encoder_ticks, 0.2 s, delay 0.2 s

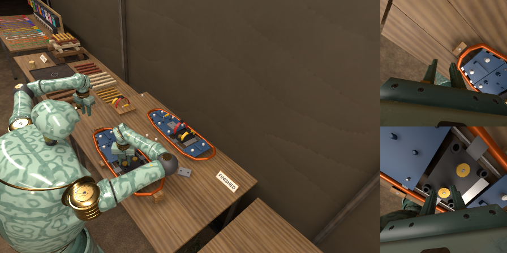R joints 109 20 -94 116 -120 104 21, 414 -30 877, 0 1 -100, 67 -74 0, 33. L joints 110 74 -81 115 143 -129 -72, 453 370 953, 0 1 -100, 34 -94 -1, 29. Torso joints 204. Base. Camera -77 -744 1829, 64 45 -62, 65 -75 12
3292,2275,981,3367,687,3226,2287,33,3297,2888,1131,3353,3680,582,1224,29,204,0,0,2048

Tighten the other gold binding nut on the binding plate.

3342,2270,930,3366,749,3158,1753,33,3297,2888,1131,3353,3680,582,1224,29,204,0,0,2048
